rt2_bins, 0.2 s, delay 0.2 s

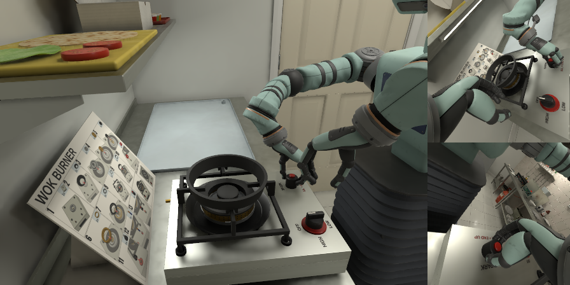R 458 102 107, 0 0 -100, -74 67 0, 26, tips 12 18 105, 20 56 106, 5 57 106. L 497 311 256, 0 0 -100, -82 57 0, 22, tips 13 -22 104, 20 -56 105, 5 -56 105. Base. Camera 721 668 537, -8 -88 -47, -99 12 -4

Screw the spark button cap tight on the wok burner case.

0 128 128 128 127 128 60 227 128 129 127 128 127 128 128 128 128 128 128 128 128 128 128 188 128 128 128 128 128 128 128 128 128 128 128 128
